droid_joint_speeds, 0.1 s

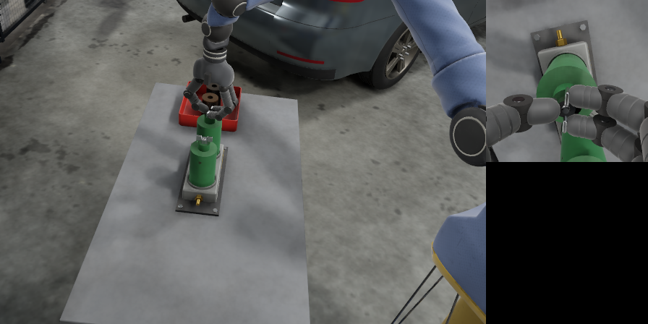R joints 1 119 -14 108 -69 23 -29, 524 -738 190, 1 -1 -100, -74 67 -1, 5, tips 0 -18 158, 15 10 159, -15 9 159. Torso joints 597. Base. Camera 926 240 928, -36 -67 -65, -91 39 10

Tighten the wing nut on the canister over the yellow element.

[0.04, -0.10, 0.07, -0.01, -0.15, -0.07, 1.10, 1.00, 0.000, 0.000, 0.000, 0.000, 0.000, 0.000, 0.000, 0.000, 0.000, 0.000, 0.000, 0.000, 0.00]
